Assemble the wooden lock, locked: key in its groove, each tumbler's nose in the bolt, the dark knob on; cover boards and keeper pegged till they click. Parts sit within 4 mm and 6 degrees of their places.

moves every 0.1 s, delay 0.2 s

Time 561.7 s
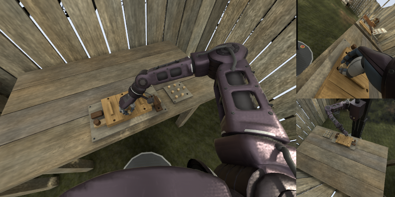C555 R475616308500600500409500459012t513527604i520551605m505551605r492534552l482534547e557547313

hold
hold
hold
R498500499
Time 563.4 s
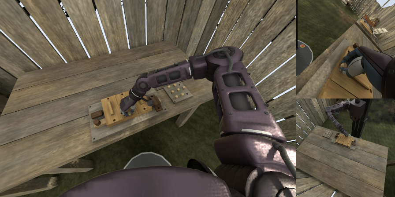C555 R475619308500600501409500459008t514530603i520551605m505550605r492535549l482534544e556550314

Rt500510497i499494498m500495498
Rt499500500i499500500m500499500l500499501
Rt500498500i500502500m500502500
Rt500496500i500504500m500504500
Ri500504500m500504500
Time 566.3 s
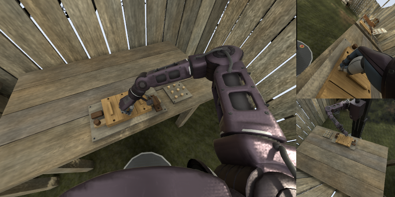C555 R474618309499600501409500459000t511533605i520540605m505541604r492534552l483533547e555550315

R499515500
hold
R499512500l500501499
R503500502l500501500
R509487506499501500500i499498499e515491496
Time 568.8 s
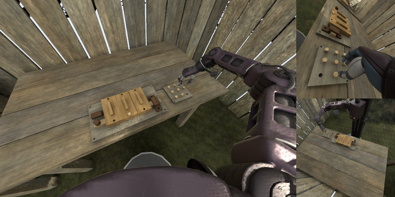C555 R558615359500600500400500509028t512518605i520559606m505559605r492534556l482533550e591556296

hold
hold
hold
R499508499t500505499i500497499m500498499r500500499e498503502
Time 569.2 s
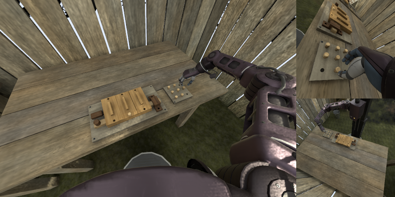C555 R560619360500600500401500510028t512518605i520559606m505559605r492534556l482533550e589559297

R499517499t500506499m500497499r500500498l500500499e496505502
R500522499t500504500i500498500m500499500r500500499l501500500
R500519500501500500500t500503499i500499500m500499500r500500499l500500499
R499512499t500498500i500501500m500501500r500500501l500500501
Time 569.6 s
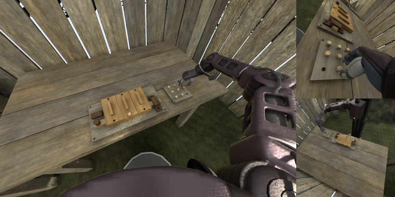C555 R560623360500600500401500510022t512523604i520557605m505557605r492534555l482533549e589560297

Rt500499500i500499500m500499500
hold
Rt500503500i500496500m500496500
Rt500504500i500496500m500496500
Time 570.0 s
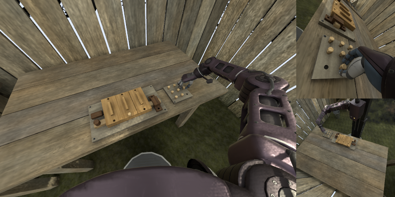C555 R560627360500600500401500510022t512522604i520557605m505557605r492534555l482533550e587562298

Ri500496500m500496500
Rt500503500i500496500m500496500
Rt500503500i500496500m500496500
Rt500499500i500495500m500496500
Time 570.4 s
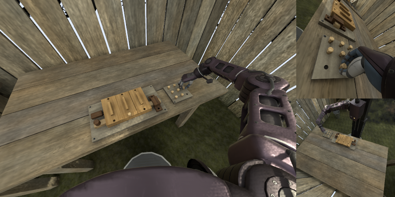C555 R560627360500600500401500510014t512526604i520552605m505553605r492534555l482533550e587562298

Rt500502500i500499500m500500499
Rt501504499m500500499r500500498l500500498
R499498499t501507498i499499499m500499499
R499490499m500498500r500500497
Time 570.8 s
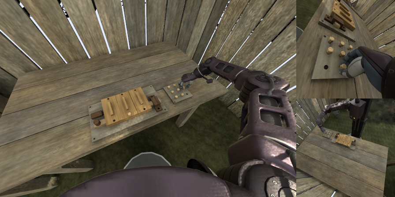C555 R560627360500600500401500510013t512525605i520550606m505551605r492534555l482533550e587562298

R499480499t500504499i499497499l501500498
R498466499r500500498
R494457498500499500500l500501498
R480457495500497500500
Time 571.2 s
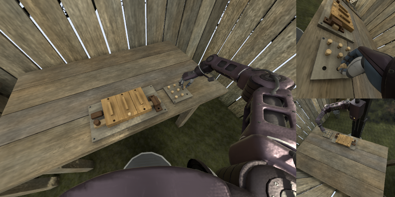C555 R560622360500600501401500510012t513527604i520551605m505551605r492534552l482533548e588561297

R465465493500495500500
R452479491500493500500
R446491490500492500500
R443498489499491500500
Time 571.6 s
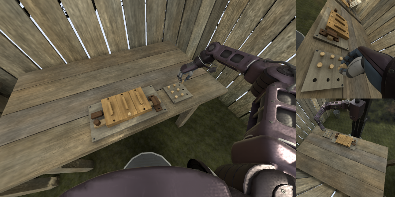C555 R551607358500600501400500506012t513527604i520551605m505551605r492534551l482534546e590553296

R442500489500491501500
R442500489500491501500
R443500489500492500500
R443499489500492500500
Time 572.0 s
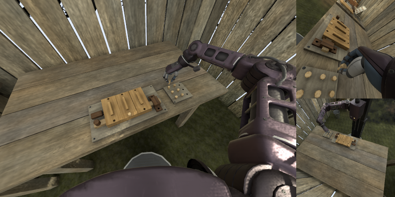C555 R529607355500600501400500494012t513527604i520551605m505551605r492534551l482534546e584553301

R443499489500492500500
R444499489500492501500
R443500489500492500500
R443500489500491500500
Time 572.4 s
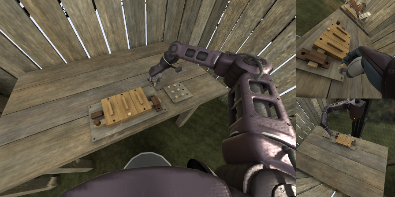C555 R507606351500600500402500483012t513527604i520551605m505551605r492534551l482534546e574553307

R442500490500491500500
R443499490501492501500
R443500489501492501500
R444503489500492500500
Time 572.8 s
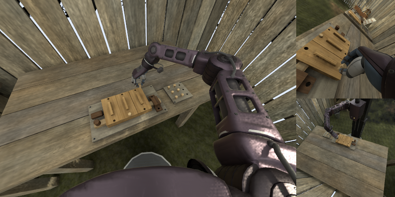C555 R485607347500600500404500471012t513527604i520551605m505551605r492534551l482534546e558555313

R446507489500492500500e444487503
R459514492500494500500
R475519496501497500500
R490516497
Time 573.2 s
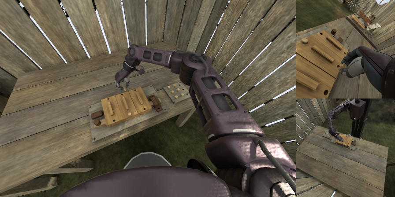C555 R464609343500600500408500461012t513527604i520551605m505551605r492534551l482534546e538556315

R497507499
hold
hold
hold
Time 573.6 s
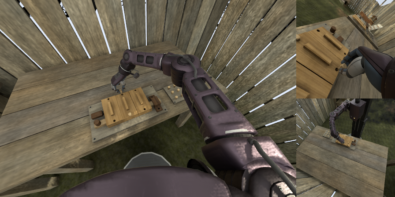C555 R459614343500600500409500459012t513527604i520551605m505551605r492534551l482534546e530557315

R500503499t499504499m500498499
R501507499501499500500
R501509499
R500508499
